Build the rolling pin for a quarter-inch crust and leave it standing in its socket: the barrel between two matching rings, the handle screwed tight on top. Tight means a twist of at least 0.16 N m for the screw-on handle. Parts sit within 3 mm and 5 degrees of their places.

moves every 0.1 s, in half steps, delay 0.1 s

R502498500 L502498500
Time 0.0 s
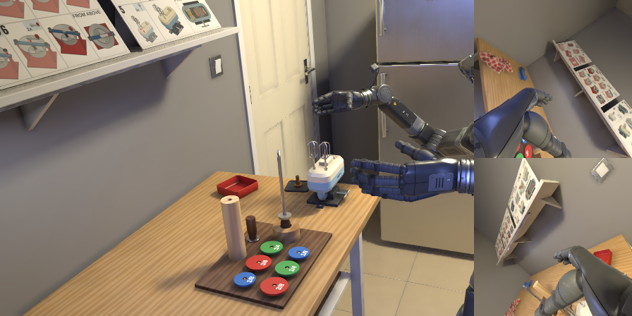C520 R566604631449505414414489550096t515488623i521606624m504606625r487607622l472604602e666661662 L555583459446490584584494553096t515512623i521394624m504394625r487393622l472396602e592664427

R504492500 L504494500
R504482498e506482500 L506482498e510486494
R506466498500500502500e510464498 L506468498500500502500e516474494
R508452498e512448496 L508454496e522462497
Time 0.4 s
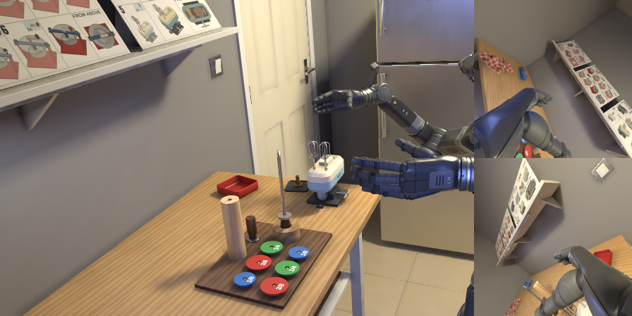C520 R566603631449505414414490550096t515488623i521606624m504606625r487607622l472604602e666660662 L555582459446490584584494553096t515512623i521394624m504394625r487393622l472396602e592663426

R506444498e510442496 L506446498e520452496
R502436500e504434496 L504436500e520440490
R500440500e504436496 L502440500e518442492
R500444500e504440496 L500444500e516448496
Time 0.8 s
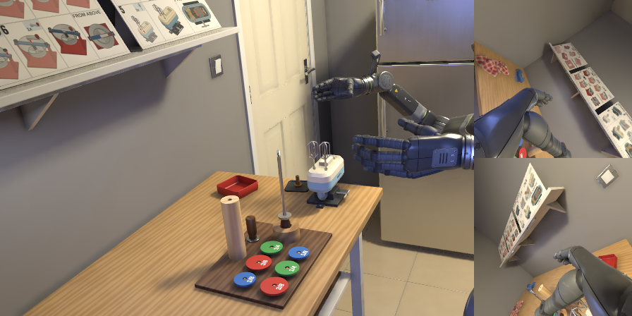C520 R567590630449505414414488550096t515488623i521606624m504606625r487607622l472604602e668649661 L556570459447489584585495553096t515512623i521394624m504394625r487393622l472396602e596654425

R500450500e506446496 L500450500e514454500
R500450500e504448496 L500450500e512454500
R500456500e506450494 L500456500e512458502
R500452500e504448496 L500452500e512456502
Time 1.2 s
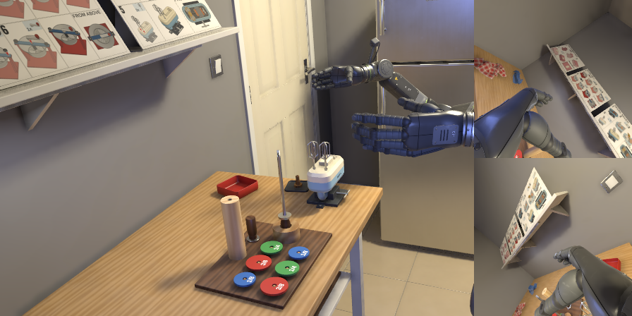C520 R567581631449505414414489550096t515488623i521606624m504606625r487607622l472604602e669638660 L556560459447490584585494553096t515512623i521394624m504394625r487393622l472396602e599644424

R500454500e506448496 L500452500e510454502
R500454502e504450496 L498454500e510456500
R500456500e504452496 L498456500e510458500
R498456500e504450496 L498456502e510456500
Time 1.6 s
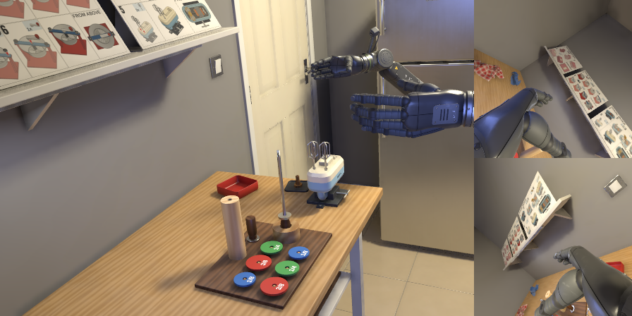C520 R567573631449505414414489550096t515488623i521606624m504606625r487607622l472604602e669629659 L556552459447490584585494553096t515512623i521394624m504394625r487393622l472396602e601635425

R498456500e504448498 L498454502e508454500
R498458502e504450498 L498456500e508456500
R500462502e506454498 L498460500e508460502
R500474500500500498500e508462496 L500472500500500498500e510472504
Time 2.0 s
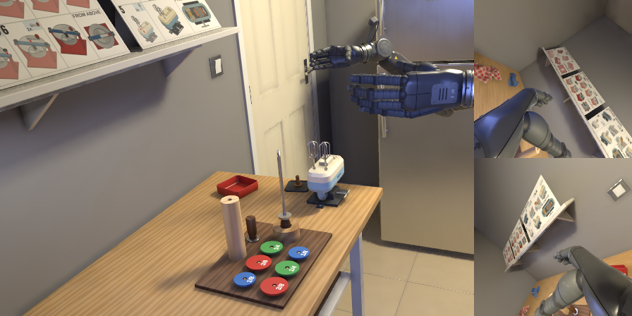C520 R566565631449505414414489550096t515488623i521606624m504606625r487607622l472604602e670619659 L555544459447490584585494553096t515512623i521394624m504394625r487393622l472396602e602626425

R498488500e506478498 Le508486502
L500496500
hold
hold
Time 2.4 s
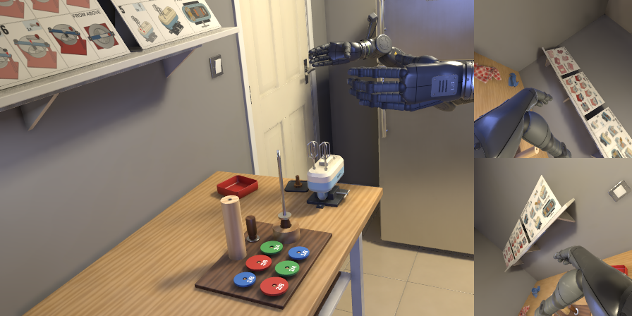C520 R566562631449505414414490550096t515488623i521606624m504606625r487607622l472604602e671614658 L555541459447490584585494553096t515512623i521394624m504394625r487393622l472396602e604623425

R502496500
hold
B502502500
B508507500
B518516500
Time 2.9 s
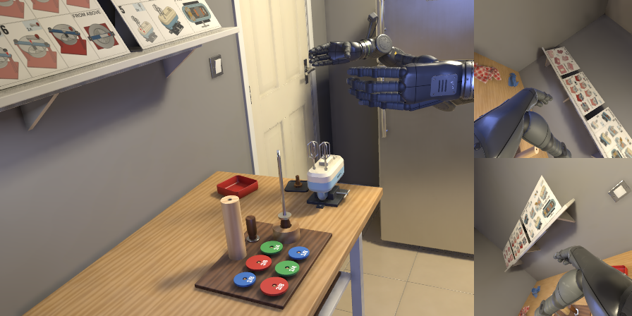C520 R566562631449505414414489550096t515488623i521606624m504606625r487607622l472604602e671614658 L555541459447490584585494553096t515512623i521394624m504394625r487393622l472396602e604623425

B527524500
B536532500
B543538500
B547542500
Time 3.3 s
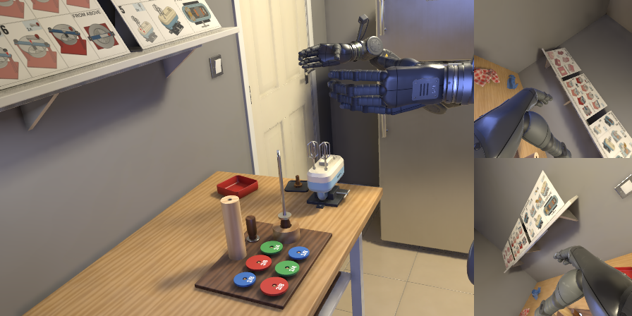C520 R554562625449505414414489550096t515488623i521606624m504606625r487607622l472604602e658614652 L543540454446490584584494553096t515512623i521394624m504394625r487393622l472396602e591623419

B548544501
B548543501
B545540500
B541536500
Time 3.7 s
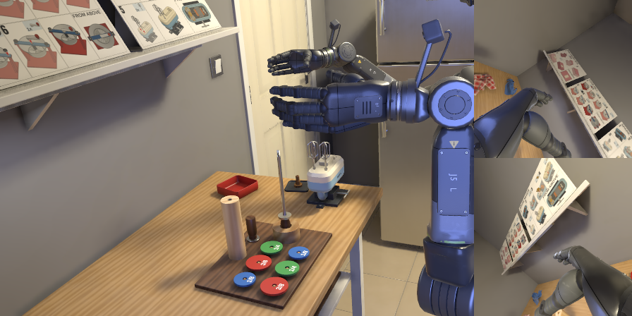C520 R528562612450505414414490550096t515488623i521606624m504606625r487607622l472604602e634614641 L518541441446490584584493553096t515512623i521394624m504394625r487393622l472396602e567623407

B534530500
B526523500
B516515500
hold
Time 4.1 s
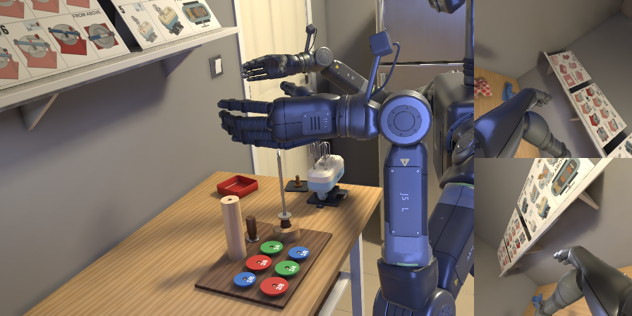C520 R510562604450506414414490550096t515488623i521606624m504606625r487607622l472604602e616614632 L499541432446490584584493553096t515512623i521394624m504394625r487393622l472396602e549623398

hold
hold
hold
hold
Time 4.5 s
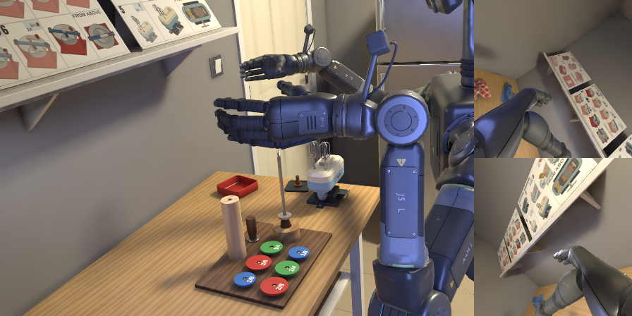C520 R510561603449505414414489550096t515488623i521606624m504606625r487607622l472604602e615614631 L499540432446490584584494553096t515512623i521394624m504394625r487393622l472396602e547623397

hold
hold
hold
hold
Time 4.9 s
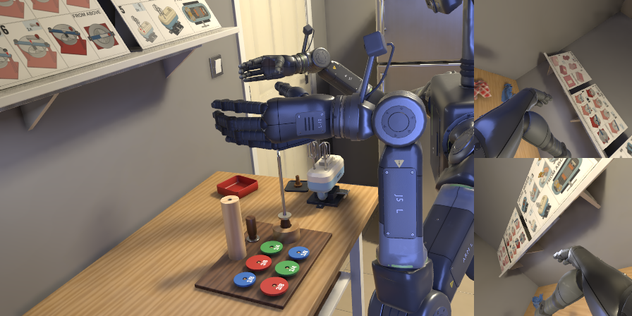C520 R509562603450505414414490550096t515488623i521606624m504606625r487607622l472604602e614614631 L498541431446490584584494553096t515512623i521394624m504394625r487393622l472396602e547623397

hold
Li499500500m500508500r500502501
Li497500500m500530494r500525500l501510505
Li495500500m501553474r501555484l504540505
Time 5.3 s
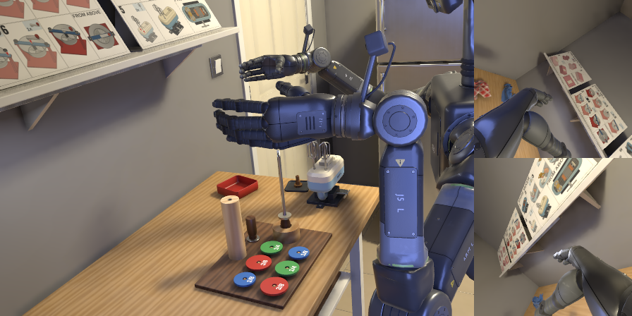C520 R509562603450505414414489550096t515488623i521606624m504606625r487607622l472604602e614614631 L498541432446490584584494553096t515512623i521394624m504394625r487393622l472396602e547623397

Li495500500m502552453r502560458l507562484
Lm502531456r502540446l506553457
Lm501510474l503526455
Ll500503472
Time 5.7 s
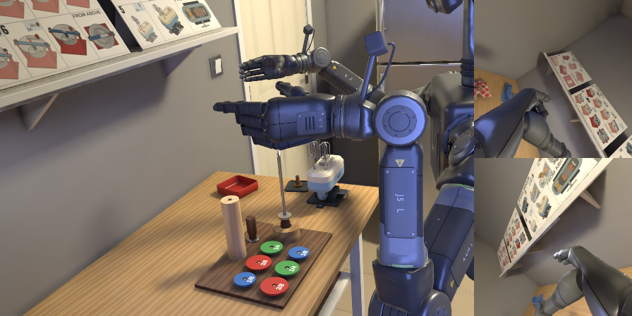C520 R509562603450505414414489550096t515488623i521606624m504606625r487607622l472604602e614614631 L498541432446490584584494553072t515512623i516395624m506455583r489458584l478458589e547623397

Lr501500495l500500493
Ll501500498
Li500502501l501500498
R500502496490496496500 L500510508496500498500t500494502i500510502
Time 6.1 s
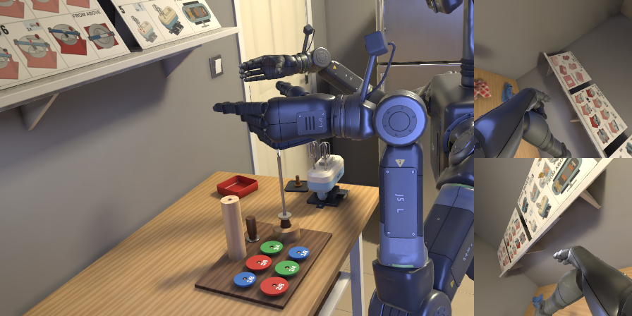C520 R509562603450505414414489550096t515488623i521606624m504606625r487607622l472604602e614614631 L498541432446490584584494553072t515512623i515395624m506456575r490460566l479462562e547623397

R502506492474492489500 L499526522490502496500t500489502
R502512486450486479500 L499548542484504492500t500489501
R505514478431480472500 L497566558478504489500t500496500i500504500
R503516470419474466500 L496580570472506487500t500498499i500504499
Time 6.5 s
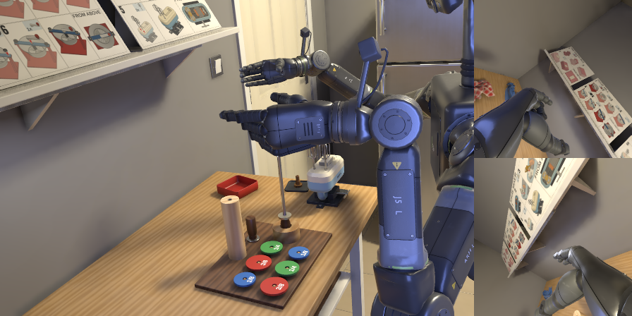C520 R510563601455491411411508545096t515488623i521606624m504606625r487607622l472604602e614615631 L498547437447498585585494552056t515501625i515405626m506456575r491460566l479461560e548625398

R503514466415472462500 L496584574470506487500t499500500i499500500m500500499
R505510460413472458500 L496586576470506487500t500488501i500509501m500500498r500500499l500500498
R507508452415470456500 L496586574470506487500t500497500i500501500m500500499r499500500l500500499
R511506444415470456500 L496586574470506485500t501493500i501509500r500500499
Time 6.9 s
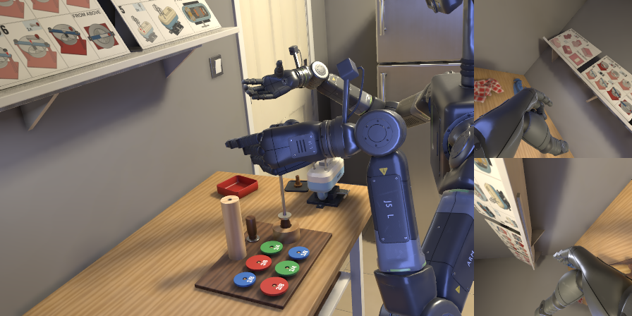C520 R510564595463452421413548512096t515488623i521606624m504606625r487607622l472604602e615620628 L497565451451519585586497550048t515497625i515411626m506456574r491460565l479461559e552629398

R513504442417470456500 L496588574470506485500t501487500i501514500m500500497r500499498l500499498
R513504448419472452500 L498586574470506485500t500503500i500496500m500500501r500500501l500500501
R513504458419474450500 L498588574470506485500
R511508474417482448500 L500588574468506487500t499510499
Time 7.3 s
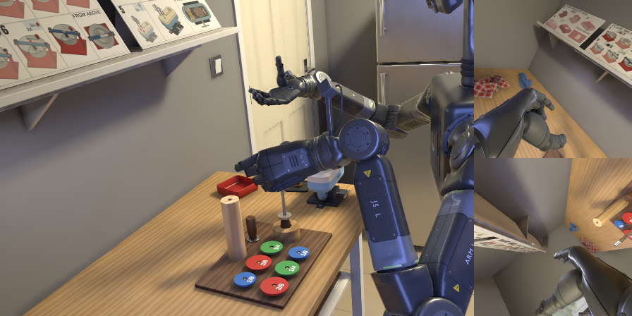C520 R512564585456427448433565464096t515488623i521606624m504606625r487607622l472604602e617623627 L497583465457540581588499547040t516491625i515416626m506456573r490460565l479461559e553631398

R510512488417490446500 L502590574468506487500
R510516512417500446500 L504590572472504487500
R507518536417508446500 L506590572476504487500
R506520562419518450500 L510592570480504490500
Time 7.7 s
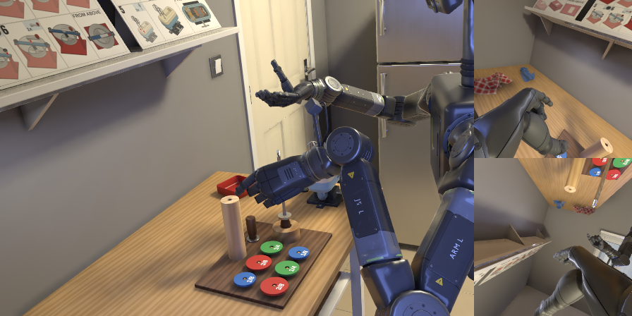C520 R513566586432428488457553427096t515488623i521606624m504606625r487607622l472604602e624616632 L497601479464558573590500544051t515498624i515408626m506456574r490460566l478461560e549631402

R506518582421528454500 L512592566484504494500
R504520592421536458500 L514594562488502494500
R502524592421540458500 L515592558488502494500
R500534584421538458500 L517592558488502494500
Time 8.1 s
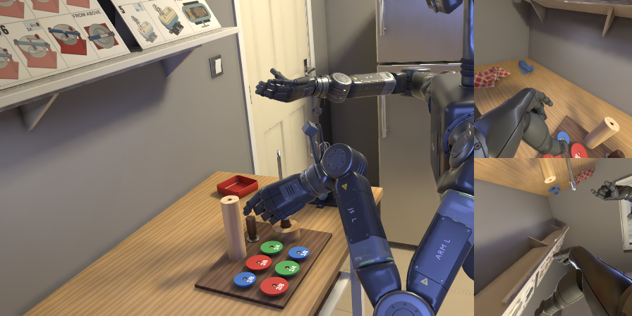C520 R513571603417456534453522414096t515488623i521606624m504606625r487607622l472604602e636594637 L500619492468567567590500543051t515498624i515408626m506456574r490460566l478461560e549638410

R496540576419536456500 L519596560488504496500e517534538
R494546564417532454500 L521598561488502494500e517534538
R495550554415530452500 L521600561486502494500e517534540
R495554544415528452500 L520598563488502494500e519536546
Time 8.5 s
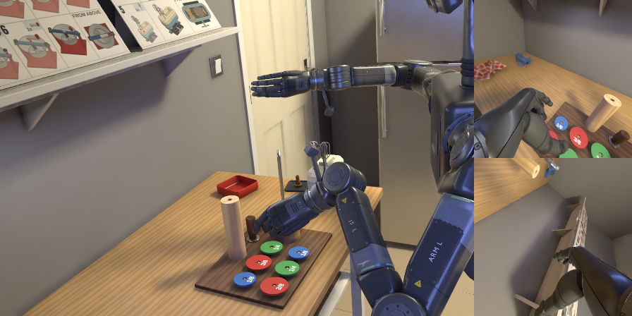C520 R513581619423508564436494424096t515488623i521606624m504606625r487607622l472604602e636589638 L504638504472574562591500541051t515498624i515408626m506456574r490460566l478461560e552645417

R497554534417528452500 L521596561488502496500e521534545
R499554524415526450500 L521598559488502494500e521530545
R502550512415524450500 L519598550488502494500e521526539
R504546502417522450500 L513588540490504496500
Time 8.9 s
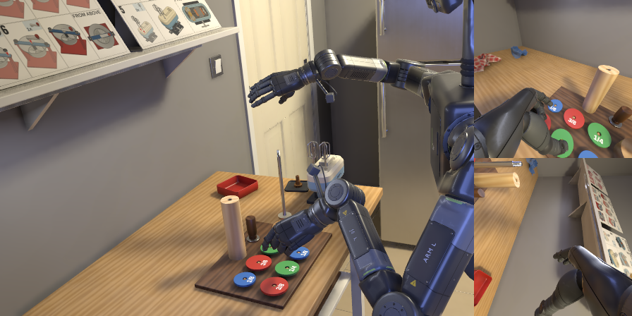C520 R514593626443558558421481442096t515488623i521606624m504606625r487607622l472604602e630588638 L508655514475579556592501540051t515498624i515408626m506456574r490460566l478461560e556652426

R508540490417520448500 L509572522492502496500
R513528478415516446500 L504548508494502498500
R517514464415510446500 L502522502
R521498456415504448500
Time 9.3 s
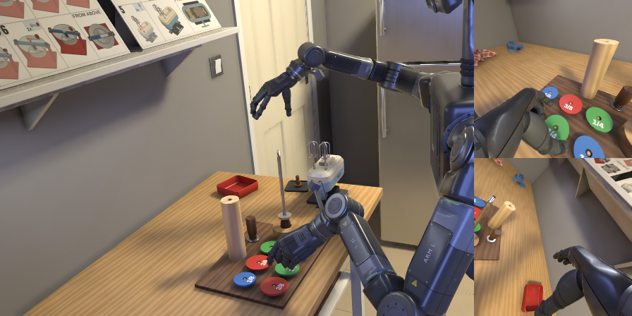C520 R517603623481597513407486466096t515488623i521606624m504606625r487607622l472604602e620587637 L510671520478583552592501538051t515498624i515408626m506456574r490460566l478461560e560655430

R525482449419496452500
R525470451429492460500
R523468455445492471500
R517474468464494481500
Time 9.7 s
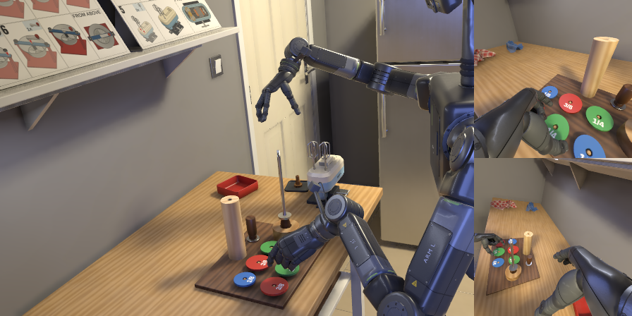C520 R522600612510592463405498468096t515488623i521606624m504606625r487607622l472604602e611588636 L510671520478583551592501538051t515498624i515408626m506456574r490460566l478461560e560655430

R510484482482498490500
R504492492
R502498496500500500500
hold
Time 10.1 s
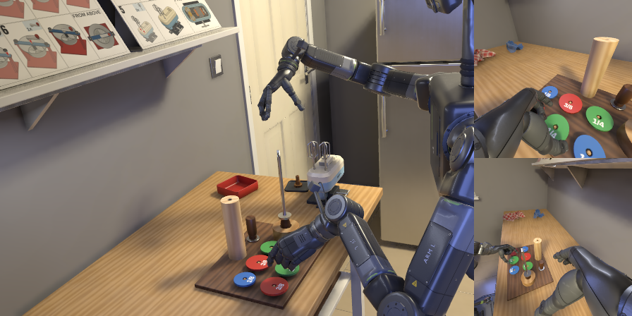C520 R524597609517586452406500467096t515488623i521606624m504606625r487607622l472604602e608588635 L510671520478583552592500538051t515498624i515408626m506456574r490460566l478461560e560655430

R500498498
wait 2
L500498496
R502496494
L502496496
hold
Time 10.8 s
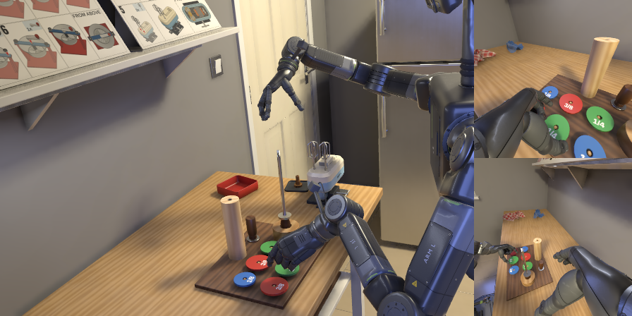C520 R524597608516587453406500467096t515488623i521606624m504606625r487607622l472604602e608588635 L509671520478583551592501538051t515498624i515408626m506456574r490460566l478461560e560655430

hold
hold
L502518498
L502536500
L502542498
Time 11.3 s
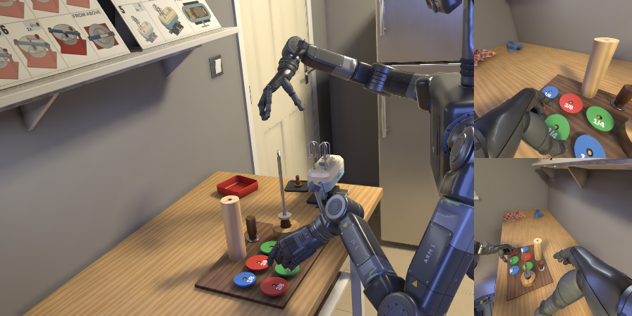C520 R524597608516587453406499467096t515488623i521606624m504606625r487607622l472604602e608588635 L510671519478583552592501538051t515498624i515408626m506456574r490460566l478461560e560655430

L502532498e506502496
L502520498
hold
hold
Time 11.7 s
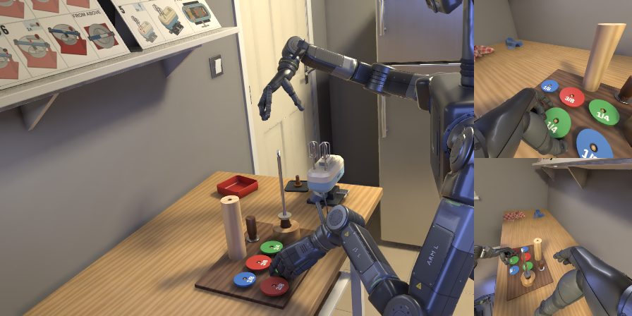C520 R524597608516587453406500467096t515488623i521606624m504606625r487607622l472604602e608588635 L510678520478583551592501538051t515498624i515408626m506456574r490460566l478461560e562656429

hold
Lt500497500i500501500
Lt500491500i500506499
Lt500489500i500510499
Lt500495500i500510500
Lt500496500
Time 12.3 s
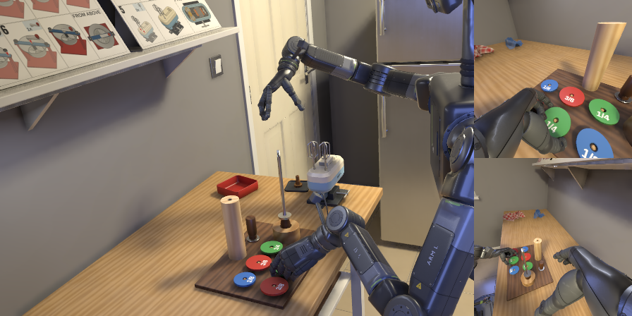C520 R524597608516587453406499467096t515488623i521606624m504606625r487607622l472604602e608588635 L510679520478583552592501538041t515491624i515414625m506456574r490460566l478461560e562656429

Lt500495500i500506500m500500499r500500499l500500499
Lt501488499i501510499m500500497r500500497l501500497
Lt501482499i501516499
Lm500500497r500500497l501499497
Lt501482498i501517498m500500497r500500497l501499497
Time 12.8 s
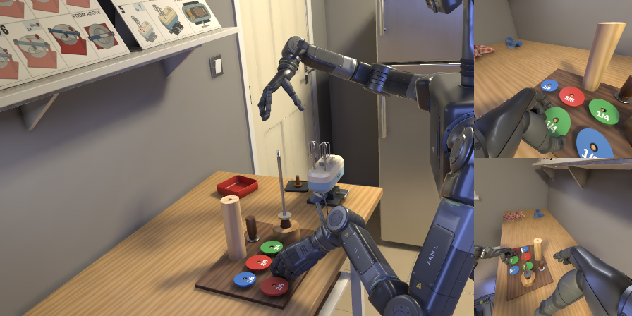C520 R524597608516587453406499467096t515488623i521606624m504606625r487607622l472604602e608588635 L510679520478583552592501538039t515490624i515417625m506456573r490460564l479461558e562656429

Lt501483498m500500497r500500497
Lm500500497r500500497l500500498
Lm500500497r500500497l500500498
hold
L500486498m501500497r500499498l500499498
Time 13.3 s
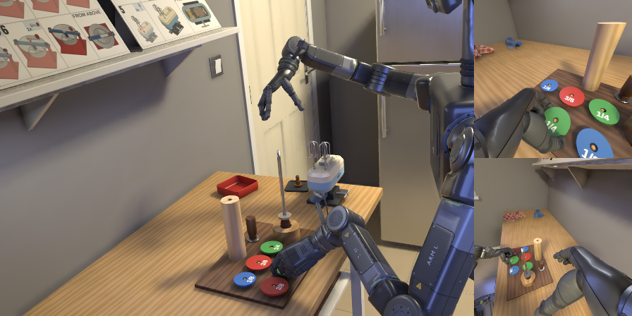C520 R524597608516587453406500467096t515488623i521606624m504606625r487607622l472604602e608588635 L510679520478583552592501538038t515490624i515417625m506456567r490460559l479460554e562656429

L500464498500502500500
L500436504500506500500m500500497r500499498
L502416512500510498500e464484519
L501400522500510498500m500499498r499499499l500499499e453478533
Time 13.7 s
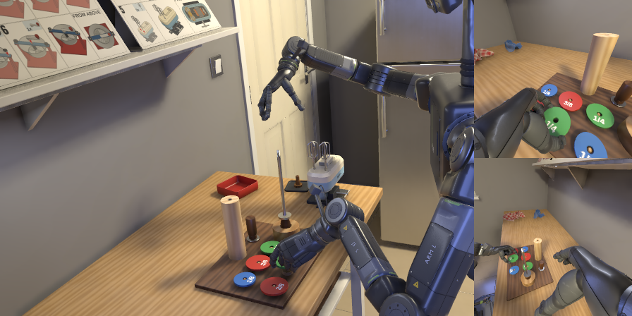C520 R524597608516587453406500467096t515488623i521606624m504606625r487607622l472604602e608588635 L510671520480583552593500536038t515490624i515417625m506456564r490459557l479459552e561655430

L501390528500512500500e447474545
R500498498 L503384532500512500500e445472555
L503382532500512500500r500498499e442468563
L503380532500512500500e440460569
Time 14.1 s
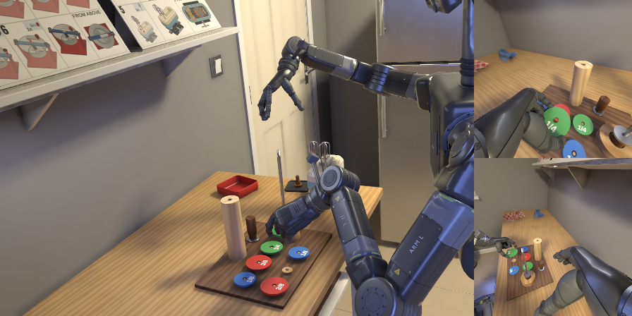C520 R524597608516587453406500467096t515488623i521606624m504606625r487607622l472604602e608588635 L510653525483583553596500530039t515490624i515417625m507455563r490459557l478458551e551651437

L503382530500512500500e442454571
L503382532500514500500e434436564
L503382532500514500500e421410550
L503382532500512500500e415386536
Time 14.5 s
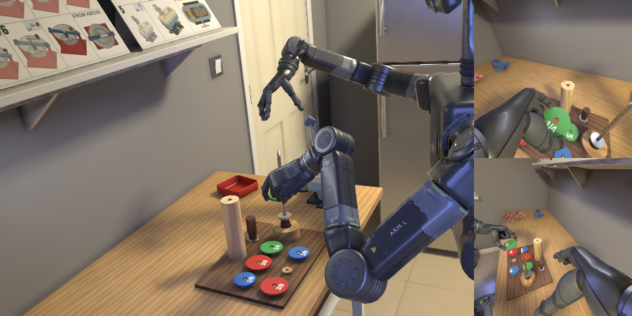C520 R524597608516587453406500467096t515488623i521606624m504606625r487607622l472604602e608588635 L511628533489583554598500520039t515490624i515417625m507455563r490457556l478458551e540642450

L505384530500510498500e421372528
L505382534500510498500e431362524
L505386540500512500500e444360519
L507420550502516500500e462382513
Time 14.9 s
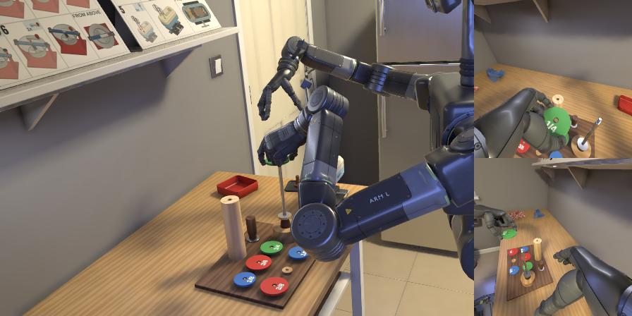C520 R524597608516587453406500467096t515488623i521606624m504606625r487607622l472604602e608588635 L512606540493583555599499514039t515490624i515417625m507455563r490457556l478458551e525618456

L507482560502520500500e480428502
L506532570500522498500e492462504
L506550580500518500500e496466516
L508542580502512500500e499472532
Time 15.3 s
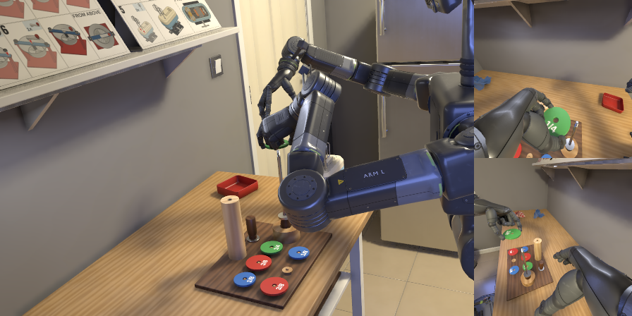C520 R524597608516587453406500467096t515488623i521606624m504606625r487607622l472604602e608588635 L513602550499584555600499503039t515490624i515417625m507455563r490457556l478458551e519601458

L508528568502508500500
L507514544502506500500
hold
hold
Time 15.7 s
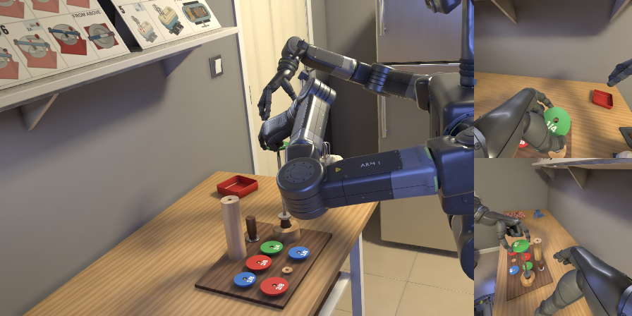C520 R524597609516587453406500467096t515488623i521606624m504606625r487607622l472604602e608588635 L514608564503583555600499496039t515490624i515417625m507455563r490457556l478458551e520598465

L502498496
hold
hold
hold
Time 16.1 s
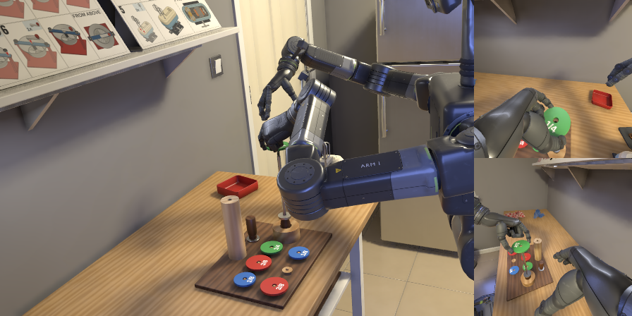C520 R524597608516587453406500467096t515488623i521606624m504606625r487607622l472604602e608588635 L514608564503583555600499496039t515490624i515417625m507455563r490457556l478458551e520598465

hold
L502498498
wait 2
L500500496
L500504494502500498500
L500512494t500483498
